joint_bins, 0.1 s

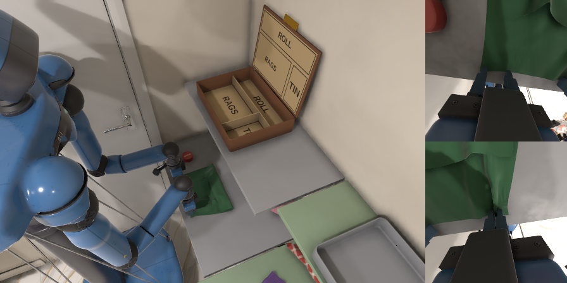R joints -32 -2 104 0 -101 32, 370 -34 13, 0 0 -100, 0 -100 0, 7. L joints -14 -9 112 0 -103 14, 369 143 22, -1 -1 -100, -1 -100 1, 40. Torso joints 670. Base. Camera 303 -669 1196, 20 63 -75, 93 -36 -5

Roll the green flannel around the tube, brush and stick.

128 128 128 128 128 128 19 127 128 126 127 131 129 108 128 128 128 128
